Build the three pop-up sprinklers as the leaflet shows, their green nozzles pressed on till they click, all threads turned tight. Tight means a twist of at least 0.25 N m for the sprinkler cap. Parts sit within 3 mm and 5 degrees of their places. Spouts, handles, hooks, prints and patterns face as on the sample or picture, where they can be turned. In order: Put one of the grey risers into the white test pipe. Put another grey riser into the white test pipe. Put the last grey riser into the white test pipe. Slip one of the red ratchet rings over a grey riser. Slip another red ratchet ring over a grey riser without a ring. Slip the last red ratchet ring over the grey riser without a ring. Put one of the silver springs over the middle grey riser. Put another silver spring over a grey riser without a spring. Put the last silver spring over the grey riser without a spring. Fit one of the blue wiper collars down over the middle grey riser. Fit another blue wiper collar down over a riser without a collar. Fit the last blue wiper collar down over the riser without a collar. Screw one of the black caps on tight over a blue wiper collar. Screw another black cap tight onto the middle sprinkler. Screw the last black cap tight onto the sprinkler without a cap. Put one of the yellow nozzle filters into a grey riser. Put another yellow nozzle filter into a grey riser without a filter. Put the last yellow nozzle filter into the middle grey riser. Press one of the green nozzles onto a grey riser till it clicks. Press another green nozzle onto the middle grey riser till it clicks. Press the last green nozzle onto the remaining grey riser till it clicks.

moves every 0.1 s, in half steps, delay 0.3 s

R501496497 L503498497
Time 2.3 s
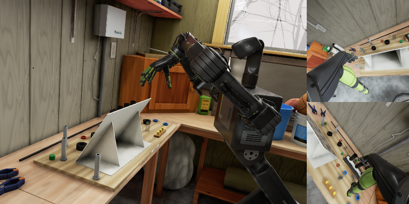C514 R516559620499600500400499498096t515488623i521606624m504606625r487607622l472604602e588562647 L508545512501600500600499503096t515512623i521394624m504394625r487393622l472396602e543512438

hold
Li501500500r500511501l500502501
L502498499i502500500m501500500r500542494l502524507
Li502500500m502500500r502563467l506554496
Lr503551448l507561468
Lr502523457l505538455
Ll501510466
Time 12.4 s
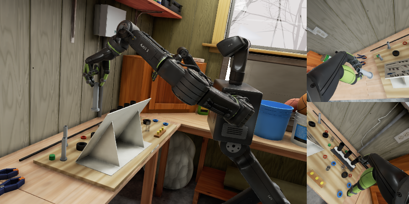C514 R524559653500600500401500515096t515488623i521606624m504606625r487607622l472604602e598562665 L448544481501600501599499485013t515467624i524439625m506439625r490459557l478459552e530528430

B533444424
B532445426
B530448430
B527453436
Lt499494498i499503499r500499500 B524459444
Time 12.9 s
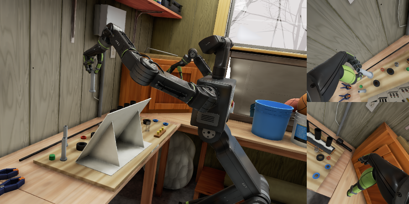C514 R550559704500600500409500542096t515488623i521606624m504606625r487607622l472604602e625562694 L429544560501600500591499458013t515467624i524439625m506439625r490459557l478459552e494528487

B521466453
L499500490 B516475464
B511484476
B505492489
hold
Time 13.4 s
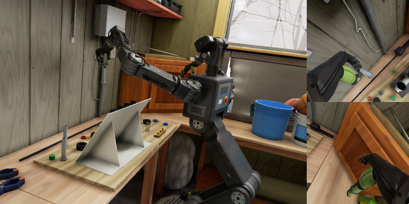C514 R580559737500600500420500561096t515488623i521606624m504606625r487607622l472604602e652562712 L431543622501600500580499440013t514467624i523439625m506439625r490458557l478459552e477528540

hold
hold
hold
hold
hold
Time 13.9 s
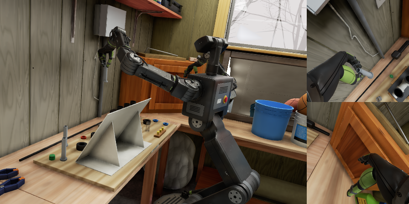C514 R584558739500600501422499563096t515488623i521606624m504606625r487607622l472604602e658562714 L432544629501600500578499437013t514467624i523439625m506439625r490458557l478459552e476529550

hold
hold
Lt501493498
L501498498
L514502507502502501500
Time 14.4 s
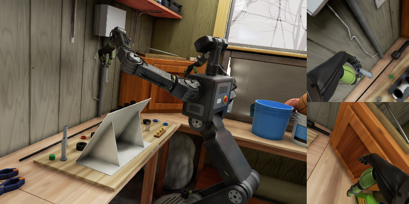C514 R584559740500600500422500563096t515488623i521606624m504606625r487607622l472604602e657562714 L432544630501600500578499437013t514467624i523439625m506439625r490458557l478459552e475528551

L534506521504504502500
L554516536504506504500
L569530546504508504500
L576542549506508505500t501493499m500505498
L575546551506508505500r500499499e496510507
